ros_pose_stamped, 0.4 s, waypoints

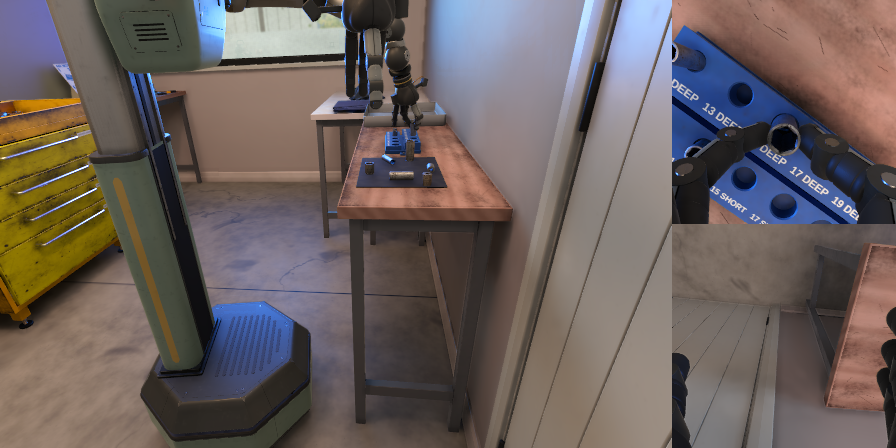R 436 -313 1063, 0 0 -100, 0 100 0, 126, tips 0 -75 145, 23 74 147, 0 74 147, -23 74 147. L 682 349 873, 30 16 -94, 38 -92 -4, 14, tips 0 17 144, 23 -85 143, 0 -15 146, -23 -86 142. Base. Camera 354 -914 1128, 3 90 -44, 100 -5 -5
right_pose: {position: {x: 0.4355, y: -0.3130, z: 1.0628}, orientation: {x: 0.000, y: -1.000, z: 0.000, w: 0.001}}
right_gripper: {position: 0.1261}
right_thumb: {thumb_x: 0.0000, thumb_y: -0.0753, thumb_z: 0.1451}
right_index: {index_x: 0.0230, index_y: 0.0736, index_z: 0.1467}
right_middle: {middle_x: 0.0000, middle_y: 0.0736, middle_z: 0.1467}
right_ring: {ring_x: -0.0230, ring_y: 0.0736, ring_z: 0.1467}
left_pose: {position: {x: 0.6823, y: 0.3494, z: 0.8731}, orientation: {x: -0.967, y: -0.187, z: -0.168, w: 0.052}}
left_gripper: {position: 0.0141}
left_thumb: {thumb_x: 0.0000, thumb_y: 0.0168, thumb_z: 0.1440}
left_index: {index_x: 0.0230, index_y: -0.0848, index_z: 0.1425}
left_middle: {middle_x: 0.0000, middle_y: -0.0150, middle_z: 0.1457}
left_ring: {ring_x: -0.0230, ring_y: -0.0858, ring_z: 0.1419}
base: {forward: 0.0000, left: 0.0000, turn_left: 0.000}

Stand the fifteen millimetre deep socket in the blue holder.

left_pose: {position: {x: 0.6826, y: 0.3496, z: 0.8693}, orientation: {x: -0.967, y: -0.187, z: -0.168, w: 0.052}}
left_gripper: {position: 0.0000}
left_thumb: {thumb_x: 0.0000, thumb_y: 0.0142, thumb_z: 0.1430}
left_index: {index_x: 0.0230, index_y: -0.0847, index_z: 0.1426}
left_middle: {middle_x: 0.0000, middle_y: -0.0106, middle_z: 0.1447}
left_ring: {ring_x: -0.0230, ring_y: -0.0857, ring_z: 0.1420}
base: {forward: -0.0001, left: 0.0000, turn_left: 0.000}
